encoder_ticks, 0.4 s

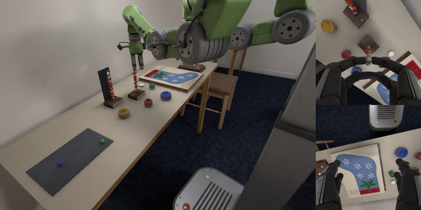R joints 8 -27 87 59 105 165 7, 451 -248 206, 0 0 -100, 0 100 0, 126, tips 18 -74 147, 18 74 147, -18 74 147, -18 -74 147. L joints -19 25 40 43 127 138 -70, 592 18 167, 0 0 -100, 81 -59 0, 7, tips 19 12 130, 18 -11 130, -18 -5 129, -18 5 130. Torso joints 743. Base. Camera -62 567 495, 57 -61 -55, -74 -67 -2
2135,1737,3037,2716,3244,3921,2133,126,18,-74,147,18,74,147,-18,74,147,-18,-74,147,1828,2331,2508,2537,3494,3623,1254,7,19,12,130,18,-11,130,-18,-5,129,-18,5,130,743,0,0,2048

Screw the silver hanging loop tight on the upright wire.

2135,1739,3036,2716,3245,3921,2133,126,18,-74,147,18,74,147,-18,74,147,-18,-74,147,1842,2266,2635,2453,3523,3583,668,0,18,-8,115,18,20,106,-18,23,105,-18,-22,106,743,0,0,2048
